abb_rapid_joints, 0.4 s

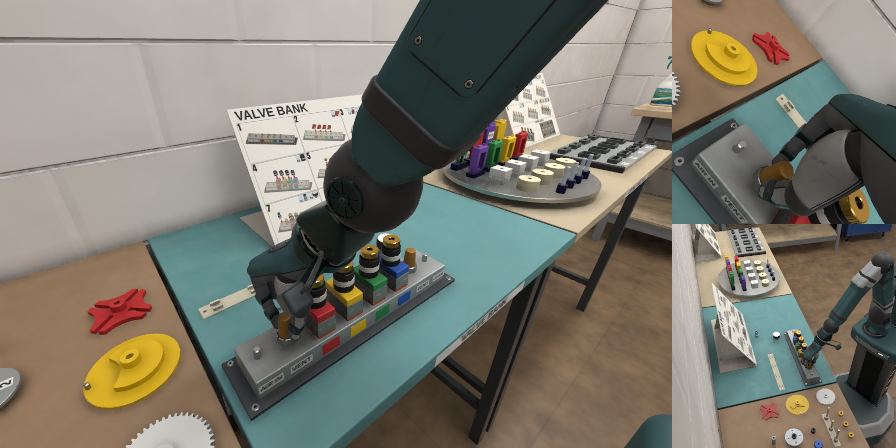R joints 15 9 138 -3 0, 477 -98 63, -1 0 -100, 96 -26 -1, 8, tips 15 29 124, 16 59 125, 7 45 69. Torso joints 582. Base. Camera 297 139 360, 36 -80 -47, -92 -40 -2
MoveAbsJ [15.2,8.5,137.7,-2.9,0.1], vmax, fine, tool0;
g_MoveTo 7.7;
Set_thumb [15.0,29.5,124.5];
Set_index [15.7,59.4,125.4];
Set_middle [6.5,44.9,69.4];
Set_torso [582.0];
Set_base [0.0,0.0,0.0];

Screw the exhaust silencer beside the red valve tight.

MoveAbsJ [15.2,8.5,137.6,-2.7,0.2], vmax, fine, tool0;
g_MoveTo 13.5;
Set_thumb [9.3,26.7,124.4];
Set_index [22.3,63.0,125.4];
Set_middle [6.5,44.8,68.5];
Set_base [-0.2,0.0,0.0];
